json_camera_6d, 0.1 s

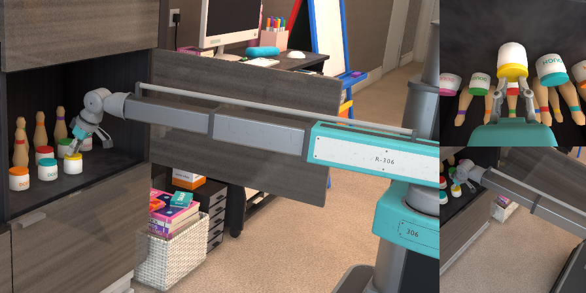R -453 13 1812, -49 76 42, -35 27 -90, 18. Camera 1207, 8 -95 -31
{"arm": {"position": [-0.453, 0.013, 1.812], "rotation": [0.796, 0.591, -0.133, -0.351, 0.271, -0.896], "gripper": 0.018}}

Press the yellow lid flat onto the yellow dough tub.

{"arm": {"position": [-0.448, 0.009, 1.809], "rotation": [0.752, 0.652, -0.097, -0.351, 0.272, -0.896], "gripper": 0.059}}
